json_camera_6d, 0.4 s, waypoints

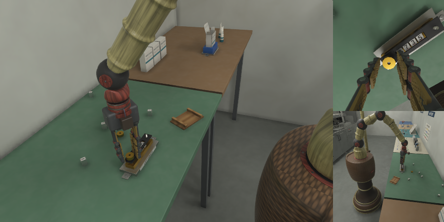R -120 134 790, 6 82 56, 85 -34 40, 37. Base. Camera 618, -7 -82 -57
{"arm": {"position": [-0.120, 0.134, 0.790], "rotation": [-0.516, -0.457, 0.724, 0.854, -0.336, 0.397], "gripper": 0.037}, "base": [0.000, 0.000, 0.000]}

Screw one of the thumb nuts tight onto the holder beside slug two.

{"arm": {"position": [-0.120, 0.134, 0.790], "rotation": [-0.836, -0.262, 0.482, 0.545, -0.503, 0.671], "gripper": 0.020}, "base": [0.000, -0.001, 0.000]}
